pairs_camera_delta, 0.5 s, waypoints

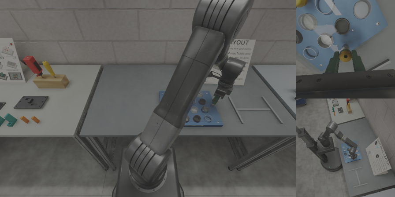R 388 8 777, 0 66 75, 55 -63 55, 29. Base. Head 0 49. Camera 670, 0 -66 -75

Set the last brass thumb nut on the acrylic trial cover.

position x=+1 y=+7 z=+7 grip=-29 | base forward=+0 left=+0 turn_left=+0.0 | head pan=-0.1 tilt=+0.0
